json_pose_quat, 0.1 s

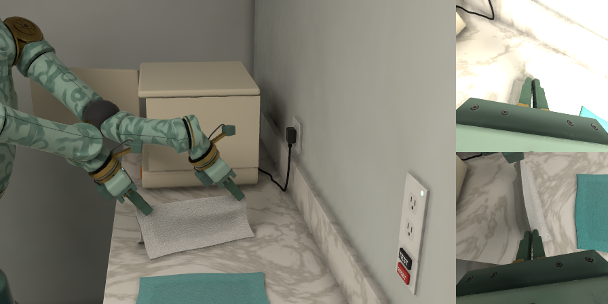R 552 122 970, 38 48 -79, 79 -62 1, 5. L 690 298 968, 37 49 -79, 79 -61 -1, 5. Camera 1314 -839 1549, -47 82 -34, 87 50 1
{"right": {"position": [0.552, 0.122, 0.970], "rotation": [0.138, -0.851, -0.416, -0.290], "gripper": 0.005}, "left": {"position": [0.690, 0.298, 0.968], "rotation": [0.146, -0.850, -0.417, -0.288], "gripper": 0.005}}

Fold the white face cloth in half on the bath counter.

{"right": {"position": [0.560, 0.085, 1.001], "rotation": [0.134, -0.853, -0.414, -0.288], "gripper": 0.000}, "left": {"position": [0.700, 0.261, 1.001], "rotation": [0.149, -0.850, -0.416, -0.288], "gripper": 0.006}}
